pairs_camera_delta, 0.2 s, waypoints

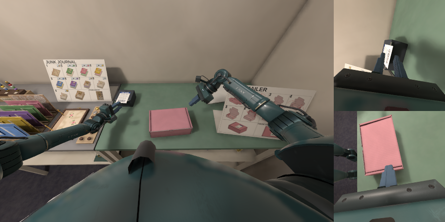R 142 -43 647, -58 57 58, -11 -77 63, 0. L -315 -37 730, 34 -56 76, 0 81 59, 24. Base. Head -9 50. Camera 627, 0 -64 -77

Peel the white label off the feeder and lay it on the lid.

R: position x=+0 y=+0 z=+0 | L: position x=-5 y=+16 z=+8 rotation rx=+7.0 ry=-0.8 rz=+0.6 | head pan=-0.1 tilt=+0.0
